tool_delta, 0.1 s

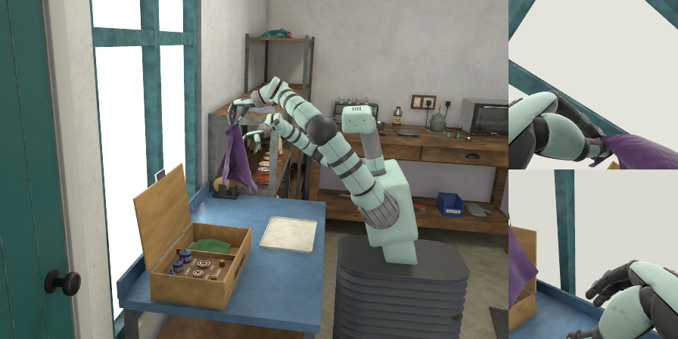R -9 457 1839, -9 70 -71, -99 -14 -1, 40, tips 12 13 104, 18 66 106, 4 66 105. L -69 296 1609, -39 92 -1, 87 37 -31, 0, tips 13 -33 106, 18 -42 105, 6 -42 107. Base. Camera 758, 1 28 96, 100 -3 0

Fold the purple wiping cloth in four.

R500500500500500500501t500500500i500500500m500500500 L500500500t502474489i498516493m498510494 B500500500
